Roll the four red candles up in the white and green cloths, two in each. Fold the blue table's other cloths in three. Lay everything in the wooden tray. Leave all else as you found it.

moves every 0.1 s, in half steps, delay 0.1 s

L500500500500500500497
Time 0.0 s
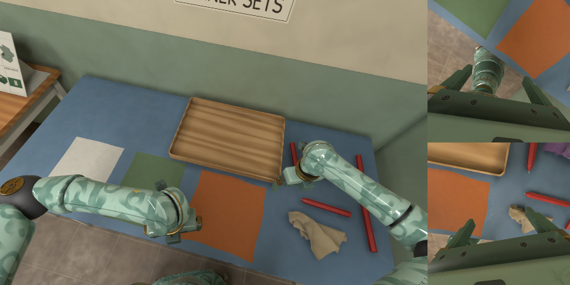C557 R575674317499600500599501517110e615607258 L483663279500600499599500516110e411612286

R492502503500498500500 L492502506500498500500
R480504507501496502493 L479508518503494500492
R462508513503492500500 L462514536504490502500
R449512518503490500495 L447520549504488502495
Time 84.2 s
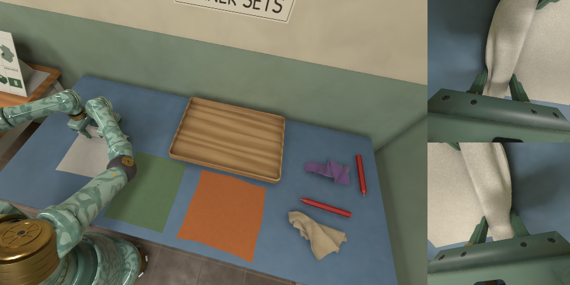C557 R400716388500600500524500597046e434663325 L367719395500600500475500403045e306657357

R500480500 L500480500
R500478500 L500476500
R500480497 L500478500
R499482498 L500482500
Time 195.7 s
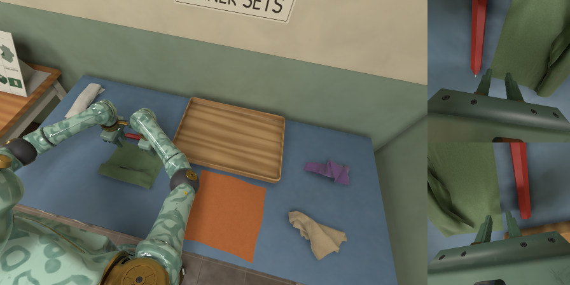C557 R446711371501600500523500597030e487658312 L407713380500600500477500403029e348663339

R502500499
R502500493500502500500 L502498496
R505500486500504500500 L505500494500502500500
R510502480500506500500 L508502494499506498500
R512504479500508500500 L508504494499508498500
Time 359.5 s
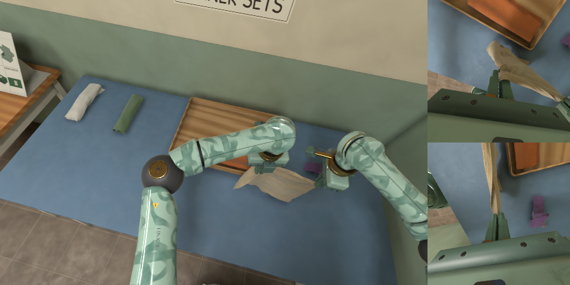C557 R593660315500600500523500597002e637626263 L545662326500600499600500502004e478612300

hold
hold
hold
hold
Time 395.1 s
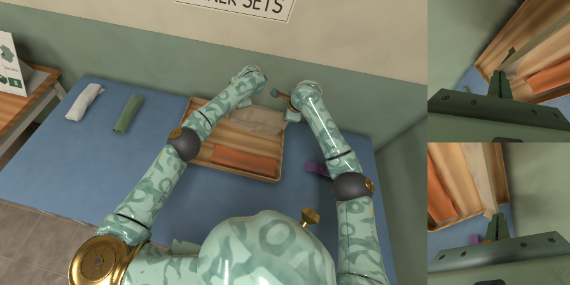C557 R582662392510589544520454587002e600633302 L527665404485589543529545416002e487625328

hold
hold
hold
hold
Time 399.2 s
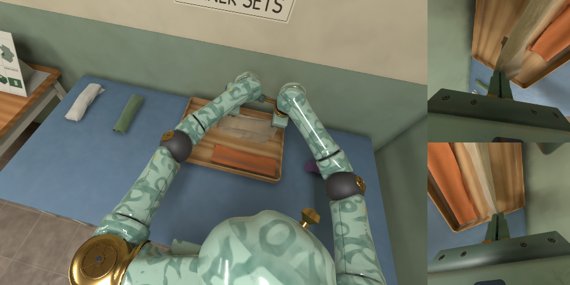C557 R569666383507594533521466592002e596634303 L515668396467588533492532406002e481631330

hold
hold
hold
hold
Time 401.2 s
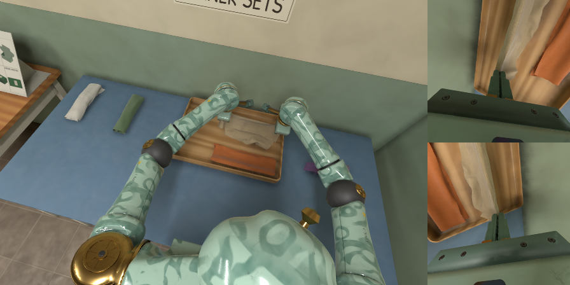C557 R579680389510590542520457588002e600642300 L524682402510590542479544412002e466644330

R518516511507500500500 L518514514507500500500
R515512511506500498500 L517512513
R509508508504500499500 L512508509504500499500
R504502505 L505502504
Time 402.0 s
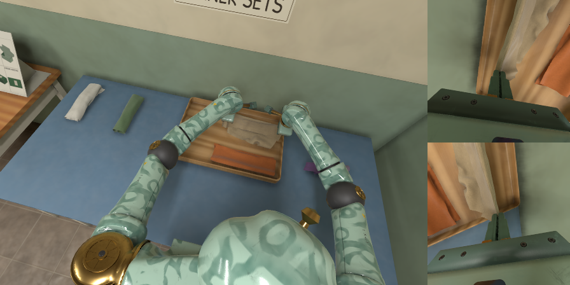C557 R582683392510588546520453586002e601643299 L527685404510588546480547414002e470644330

hold
L499498498
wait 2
R496486495 L496484495
R491470492497500500500 L494468492497500500500
R486450488496500501500 L488452487496500501500
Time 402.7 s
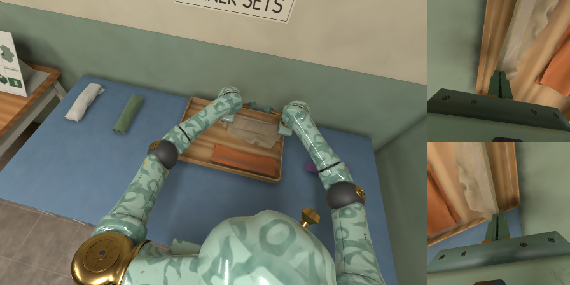C557 R582681391510588546520453586002e601642299 L527683404510588546480547414002e469643330

R483438483494500502500 L486440481494500502500
R482432476493500500500 L485432476493500500500
R481432471491500502500 L483432473491500502500
R482436469491500502500 L482436466490500503500
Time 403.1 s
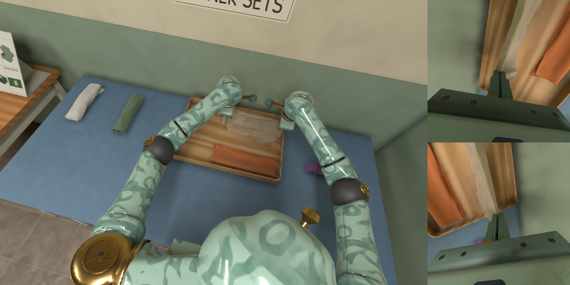C557 R578668387510590542520457588002e601636301 L524671400510590542480543412002e465639332

R483444463491500502500 L482444461490500503500
R484462457492500503500 L482462456492500503500e474486505
R484478455494500502500e522488493 L483480453494500502500
R483488450496500501500 L482492449494500502500
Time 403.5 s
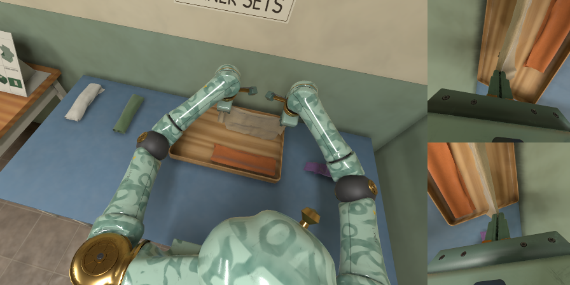C557 R575658379508593537520462590002e604633300 L520660392508593537479538410002e460636333

R483492446496500501500 L481496444
R482494441 L481496437496500501500
R481494437496500501500 L480496433494500502500
R481496430494500502500 L480496428494500502500
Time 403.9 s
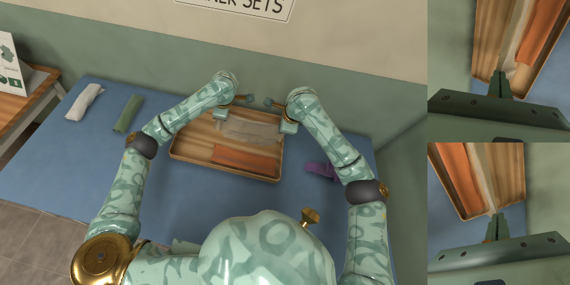C557 R571657367508593535520464591002e611632297 L516659380508593535479536409002e451637333

R480496425 L480498425494500502500
R479496421496502501500 L479500421493500500500
R479498421494500502500 L480500418
R483500433 L482500429494500502500e468484496
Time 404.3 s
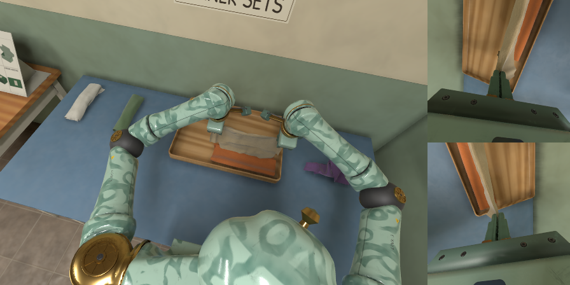C557 R566656351508594532521467592002e617628294 L512658365508594532479533408002e441633332

R488502447 L488502447
R493502470 L494502472
hold
R499500498
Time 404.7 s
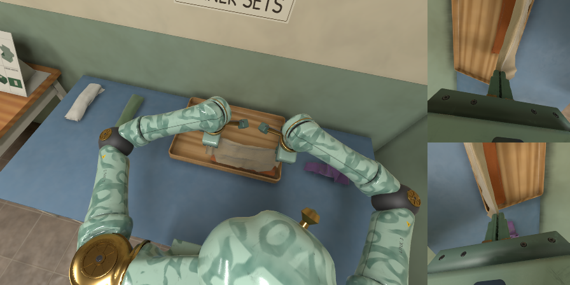C557 R564656342507595531520468593002e620626292 L509658356507595531479531407002e438632332

hold
L500498497
hold
B498500500
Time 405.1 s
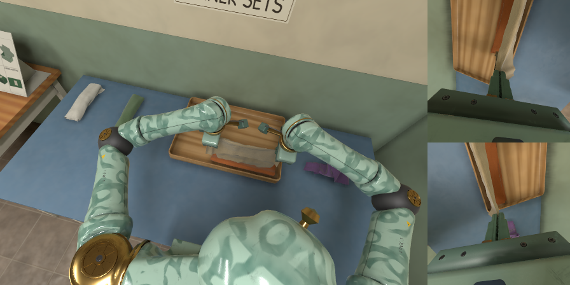C557 R564656342507595530521469593002e620626292 L509658356507595530479531407002e438632332

B489500500
B474500500
B463500501
B463500501
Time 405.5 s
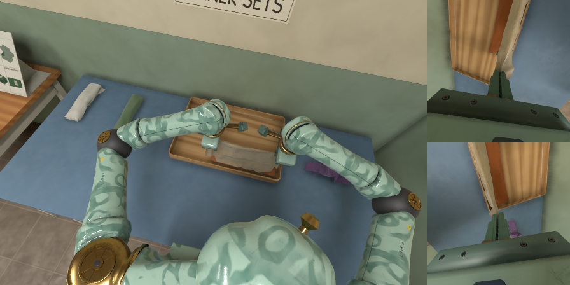C557 R563657336507595530521469593002e618626283 L508659349507595530479530407002e436631323

B475500500
hold
hold
hold
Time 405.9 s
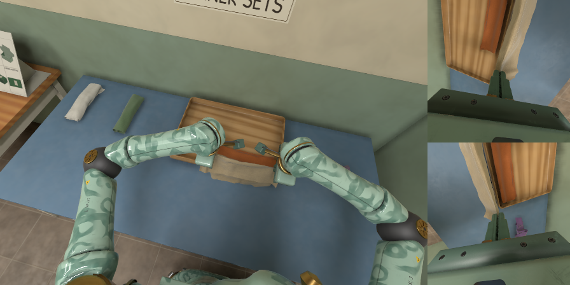C557 R560656327507595531520468593002e616626277 L506658340507595530479531407002e435632316

hold
hold
hold
hold
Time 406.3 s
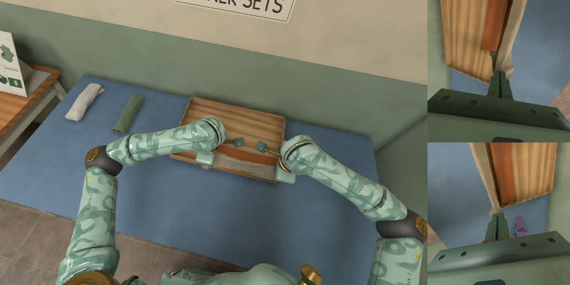C557 R560656327507595531520469593002e616626277 L506658340507595530479531407002e435631316

hold
hold
hold
hold
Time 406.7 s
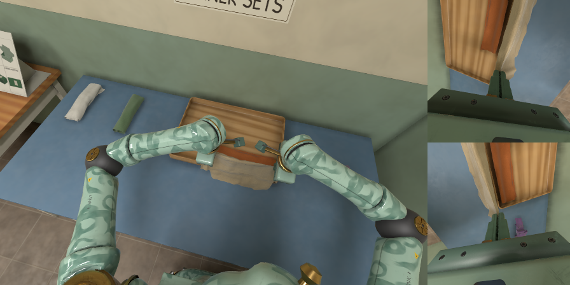C557 R560656327507595531520469593002e616626277 L506658340507595530479531407002e435631316

hold
hold
hold
hold
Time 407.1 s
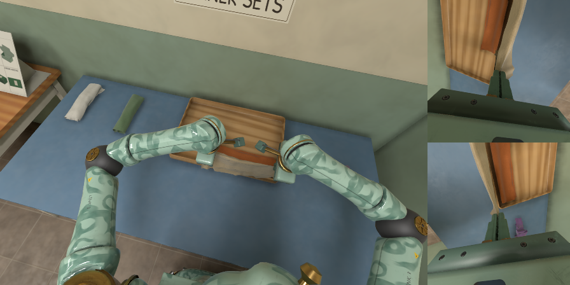C557 R560656327507595531520469593002e616626277 L506658340507595530479531407002e435631316

hold
hold
hold
hold
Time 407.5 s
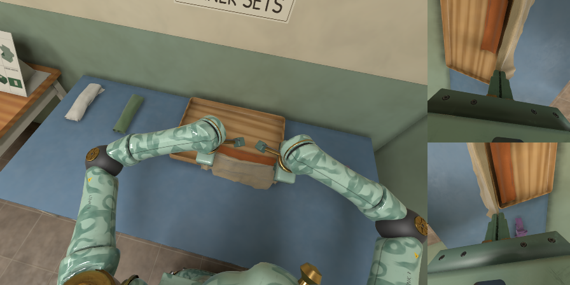C557 R560656327507595531520469593002e616626277 L506658340507595530479531407002e435631316

hold
hold
hold
hold
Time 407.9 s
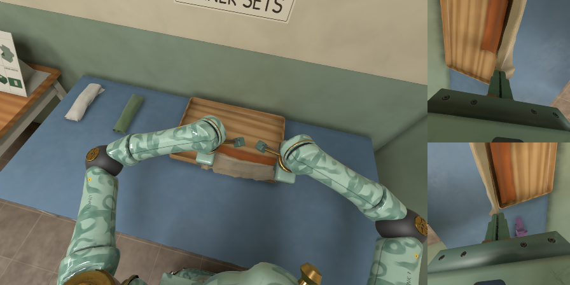C557 R560656327507595531520469593002e616626277 L506658340507595530479531407002e435631316

hold
hold
hold
hold
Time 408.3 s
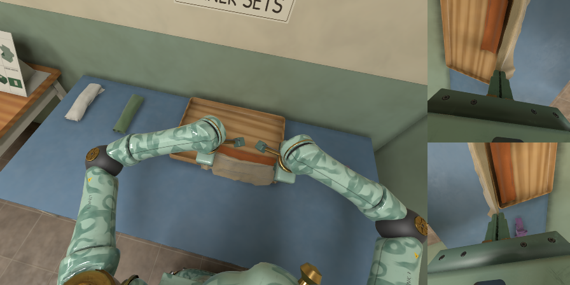C557 R560656327507595531520469593002e616626277 L506658340507595530479531407002e435631316

hold
hold
hold
hold
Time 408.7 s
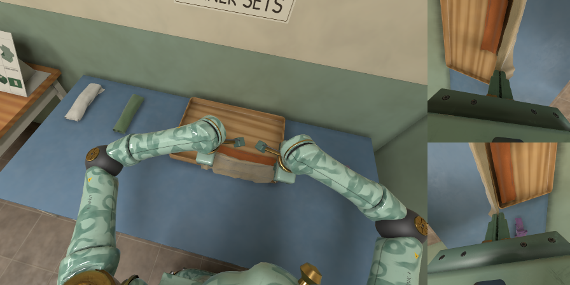C557 R560656327507595531520469593002e616626277 L506658340507595530479531407002e435631316

hold
hold
hold
hold
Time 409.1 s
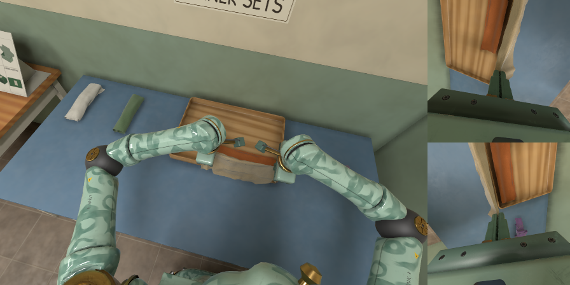C557 R560656327507595531520469593002e616626277 L506658340507595530479531407002e435631316

hold
hold
hold
hold
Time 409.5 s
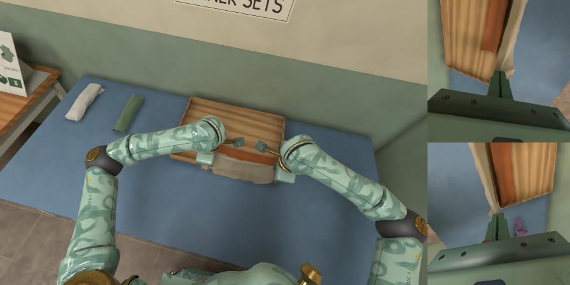C557 R560656327507595531520469593002e616626277 L506658340507595530479531407002e435631316

hold
R499506498497500500500 L499506498497500500500
R498516497494500502500 L498516497494500502500
R496528495490500503500 L496528495490500503500
R497534492488500504500 L498536494490500503500
R498536491488502504500 L498540491487500502500
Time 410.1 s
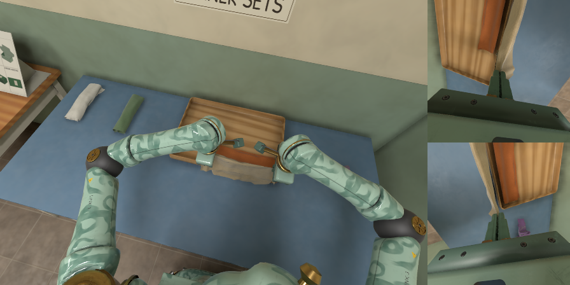C557 R560660327506596526521473594002e616627277 L505662340506596526479527406002e435633316

R497538490488502501500 L499540488487500502500
R498538487488500501500 L498536487490500503500
R500538483490500503500 L498536484491500502500
R500536480492500503500 L499534481491500502500e501526494
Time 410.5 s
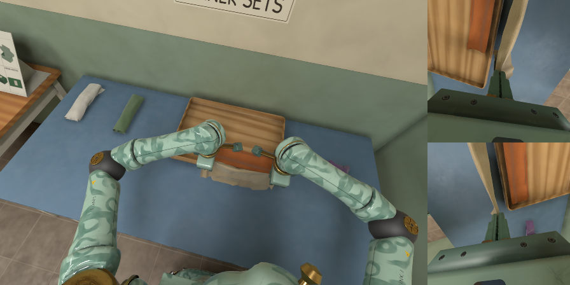C557 R559669324504599516522483596002e616633277 L505671337504599517478517404002e435639315

R499532478494500502500 L500534480491500502500
R501530477493500500500 L501532477494500502500
R501530474493500500500 L501530474494500502500
R501528472494500502500e508526487 L503528473
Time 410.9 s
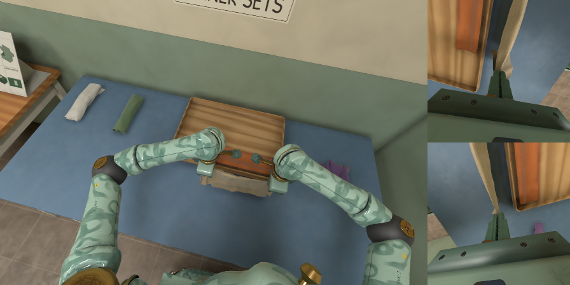C557 R560676320503599511522488597002e617637275 L505679333502599511478512403002e435643314

R504528472496500501500 L503528470496502501500
R505528469496500501500 L505528469494502502500
R504526468494500502500 L505526469493500500500
R504526468494500502500 L504526468493500500500
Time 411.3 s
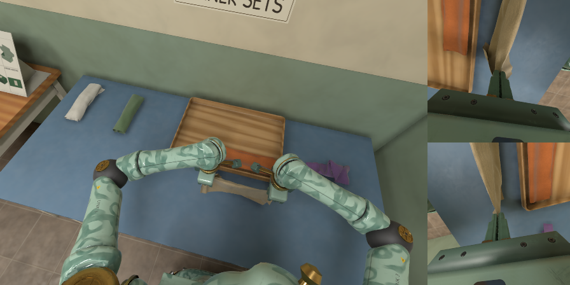C557 R560683313502600508522492597002e619641272 L506685327502600507478508403002e435647313

R505526466496500501500 L502526466494500502500
R504526468496500501500 L504526465494500502500
R502526466494500502500 L505524466496500501500e504522492
R502526466493500500500 L502526469496500501500
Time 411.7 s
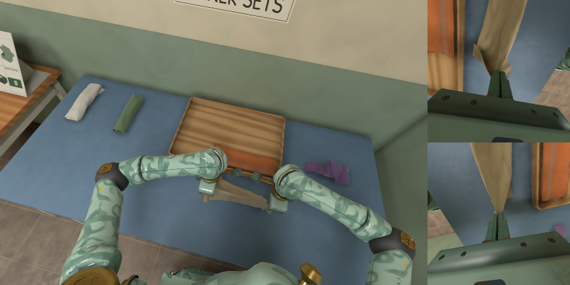C557 R561689306501600504522496597002e622645268 L506691319501600503478503403002e435651311

R501526467 L499526468496500501500
R500526470496500501500 L499526468496500501500
R499526471 L499526468
R499526471 L499528471498500501500
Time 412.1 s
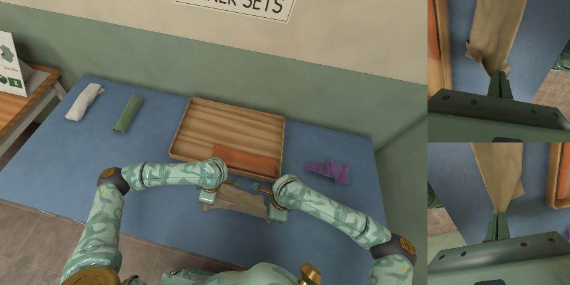C557 R561694300500600500522500597002e623648265 L506697313500600500478500402002e435655309

R498526470 L497528472
R496526471 L497526472
R497526472 L498526470
R497526472e503526480 L498526470e495528484
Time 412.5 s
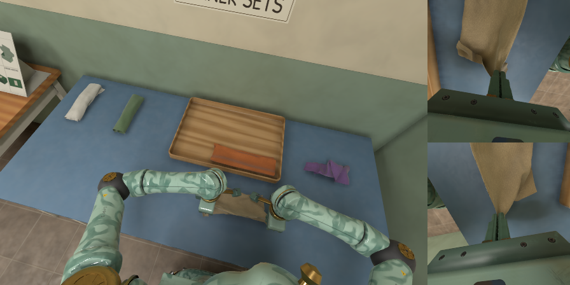C557 R560700294500600500522500597002e624652261 L506702307500600500478500402002e434659307

R498528470 L496526471
R498528470 L496528471
R496526471 L496528471
R496526471 L496526471
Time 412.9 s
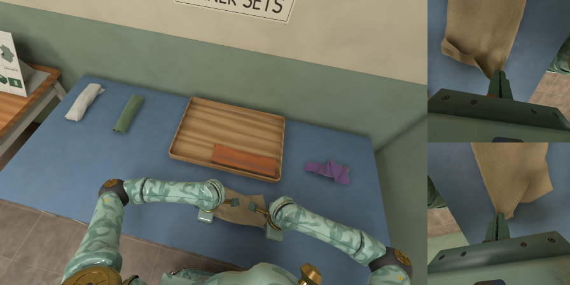C557 R560706287500600500522500597002e625657257 L505709300500600500478500402002e434664304

R496526471 L496526471
R496526471 L496526471
R494526472 L494526472
R495520476 L495522476
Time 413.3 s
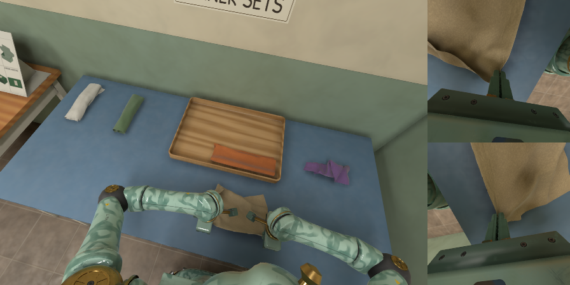C557 R559712281500600500522500598002e625661253 L504714294500600500478500403002e433668300

R498514484 L495514484
R498508491 L498506491
hold
hold
